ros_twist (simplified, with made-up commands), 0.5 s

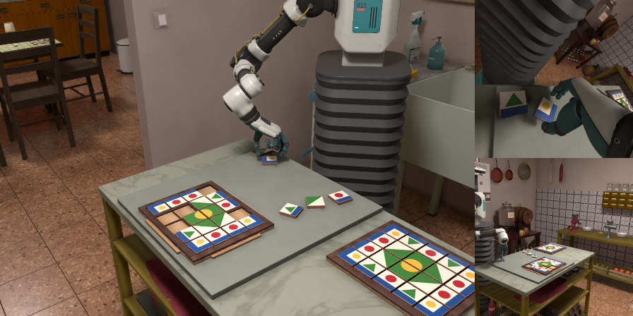R 264 -292 53, 0 0 -100, -18 98 0, 61, tips 15 9 125, 24 84 126, 6 85 125, -10 40 66, -21 39 60. Base. Camera 1690 -73 751, -87 -20 -45, -21 98 -3

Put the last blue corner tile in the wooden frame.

twist: {linear: {x: 0.002, y: 0.000, z: -0.016}, angular: {x: 0.00, y: 0.00, z: 0.00}}
gripper: {position: 0.061}
thumb: {thumb_x: 0.000, thumb_y: 0.000, thumb_z: 0.000}
index: {index_x: 0.000, index_y: 0.000, index_z: 0.000}
middle: {middle_x: 0.000, middle_y: 0.000, middle_z: 0.000}
ring: {ring_x: 0.000, ring_y: 0.000, ring_z: 0.000}
little: {little_x: 0.000, little_y: 0.000, little_z: 0.000}
cmd_vel: {linear: {x: 0.000, y: 0.000}, angular: {z: 0.000}}
